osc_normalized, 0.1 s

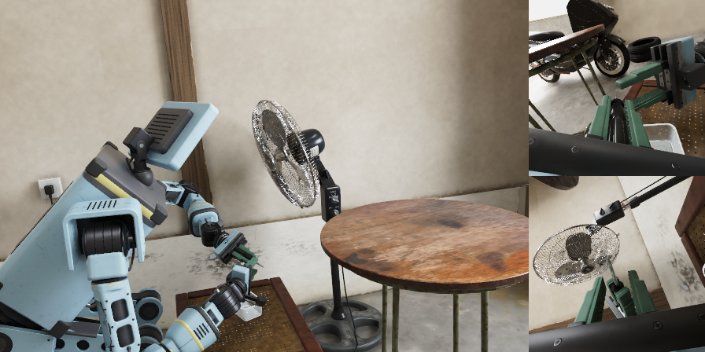R 547 -23 540, 57 82 9, -10 18 -98, 32. L 542 18 552, 52 -83 -20, -79 -38 -49, 17. Camera 333 -1392 1176, 19 95 -24, 97 -21 -8

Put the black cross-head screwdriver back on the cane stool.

[0.000, 0.000, 0.000, 0.000, 0.000, 0.000, 0.97, -0.004, -0.003, -0.003, 0.000, 0.000, 0.000, 0.99]
